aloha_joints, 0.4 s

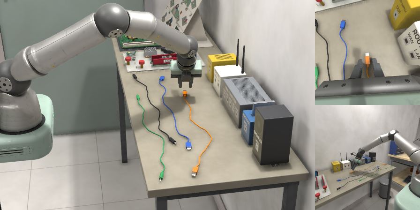R joints 22 55 48 88 -15 38 -62, 634 200 53, 8 49 -87, 99 -16 0, 26. Torso joints 531. Base. Camera 269 -1555 893, 13 88 -46, 99 -15 -2
[0.379, 0.968, 0.843, 1.544, -0.263, 0.670, -1.086, 0.24, 0.531, 0.000, 0.000, 0.000]

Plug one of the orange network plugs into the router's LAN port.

[0.373, 0.977, 0.834, 1.548, -0.266, 0.653, -1.081, 0.24, 0.531, 0.000, 0.000, 0.000]
